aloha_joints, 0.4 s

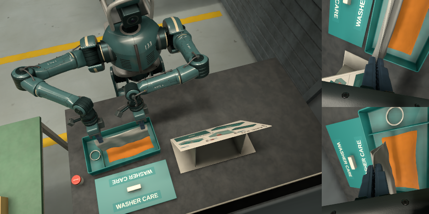R joints 128 62 -119 118 -89 73 -38, 461 -267 219, 36 2 -93, -93 -4 -37, 3. L joints 108 4 -94 93 87 -87 2, 450 -66 219, 36 2 -93, -93 -5 -36, 2. Torso joints 377. Base. Camera 886 -65 1201, -46 10 -88, 27 96 -3
[1.890, 0.064, -1.647, 1.621, 1.518, -1.512, 0.038, 0.02, 2.235, 1.079, -2.077, 2.065, -1.555, 1.274, -0.664, 0.02, 0.377, 0.000, 0.000, 0.000]

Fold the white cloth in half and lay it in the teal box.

[1.817, 0.066, -1.732, 1.592, 1.375, -1.421, 0.025, 0.00, 2.110, 1.035, -2.109, 2.022, -1.721, 1.122, -0.606, 0.05, 0.377, 0.000, 0.000, 0.000]
